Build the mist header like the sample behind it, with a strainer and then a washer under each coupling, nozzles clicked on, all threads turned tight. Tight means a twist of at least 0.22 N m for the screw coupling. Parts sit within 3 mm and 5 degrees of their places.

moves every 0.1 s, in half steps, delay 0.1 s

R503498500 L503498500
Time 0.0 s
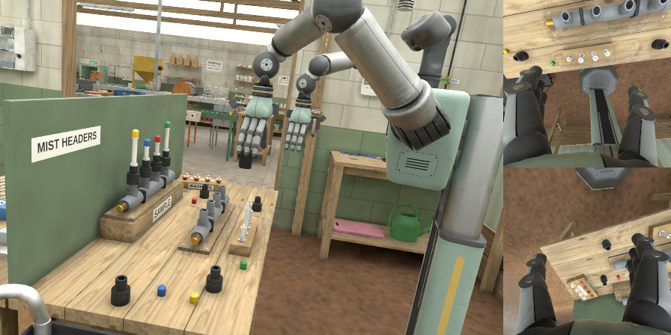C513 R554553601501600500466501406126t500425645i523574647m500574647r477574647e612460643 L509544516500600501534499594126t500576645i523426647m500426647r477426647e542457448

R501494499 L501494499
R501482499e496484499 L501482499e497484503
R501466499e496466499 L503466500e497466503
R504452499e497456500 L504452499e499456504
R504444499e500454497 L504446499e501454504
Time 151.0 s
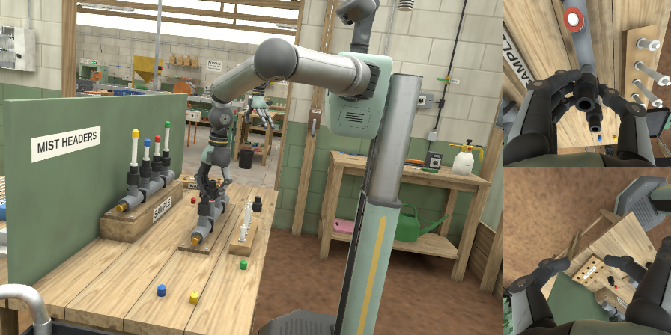C513 R513550698500600500570500428047t500467629i523603629m500531630r477603629e578466728 L480587530498600499592502462032t500524645i523483645m500474648r477483646e515485472

L503512497t500492498m500513497r500501500
L501512499t500491498i500501500
L501512499
L501510499
Lt500493498m500512497
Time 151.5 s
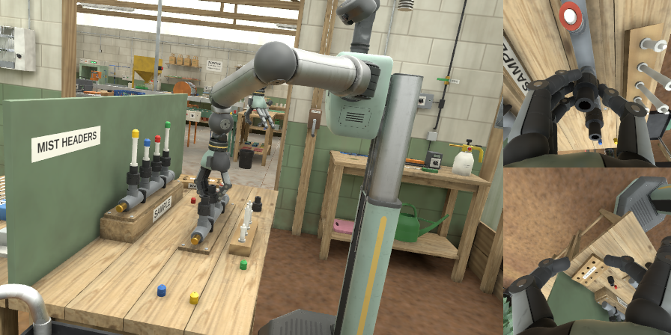C513 R513550698500600500570500428047t500467629i523603629m500531630r477603629e578466728 L480590529497600500592502462032t500524645i523483645m500474648r477484646e515487472

Lt500494498i500499500m500511497r500499500
Lt500496498i500498500m500510497
Lt500496499i500498501r500498501
L501500499500512500500t500495499r500499500e496494507
L501500499500534500500t500491498i500501500m500512497r500501500
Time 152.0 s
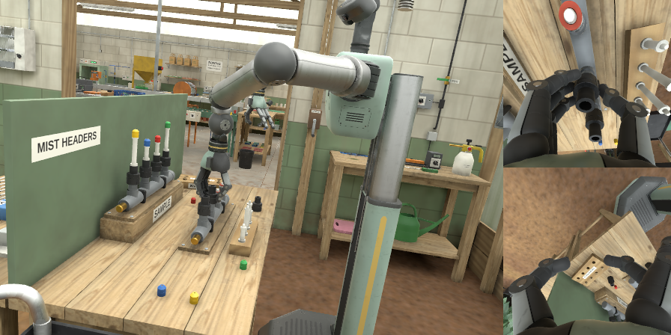C513 R513550698500600500570500428047t500467629i523603629m500531630r477603629e578466728 L480590530497600500591503459032t500525645i523481646m500475647r477483646e515486472

L501500499500562500500t500487496i500503499m500514496r500503499
L500500497500586500500e496490507
L500500497501598499500t500489497m500513497
L499500499501602499500t500491497m500512497
L499500499500602500500t500492498i500499500r500499500e493488510
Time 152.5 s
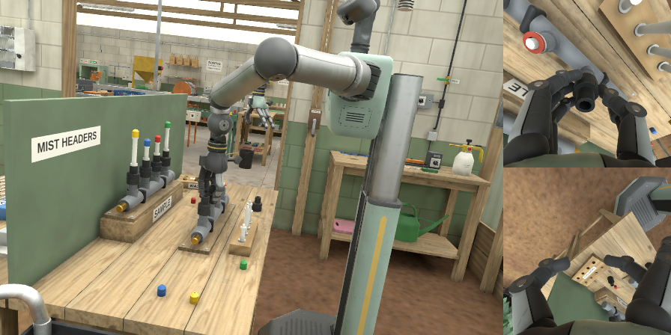C513 R513550698500600500570500428047t500467629i523603629m500531630r477603629e578466728 L479590529499600502536502407032t500524645i523484645m500474647r477485645e515484473

L499500499500604500500m500512497
L499500499500606500500t500493498
L500500500501604501500
L500500500501604501500m500513497
L500500500500604500500t500492498
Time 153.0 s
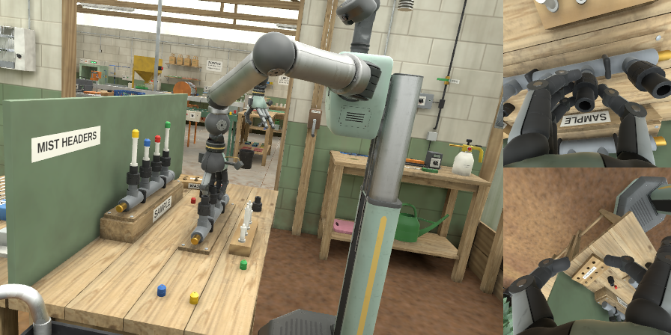C513 R513550698500600500570500428047t500467629i523603629m500531630r477603629e578466728 L479590529501600502444502417032t500524645i523483645m500474647r477484645e513481474

L500500500500604500500m500514497
L500500500500604500500
L500500500500604500500m500513497e491502511
L501500501500602500500t500493498m500512497
L501500501501604501500
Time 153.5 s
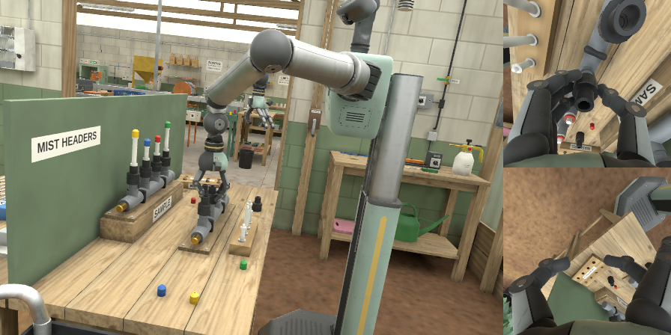C513 R513550698500600500570500428047t500467629i523603629m500531630r477603629e578466728 L479591530503600500400503500032t500523645i523483645m500474648r477484645e511480477

L503500500501604501500t500494498e494500508
L503500500501602501500r500499500e496510507
L503502500500604500500e496512504
L503500500500604500500e497514503
L503500500501602501500t500493498m500514496r500501500
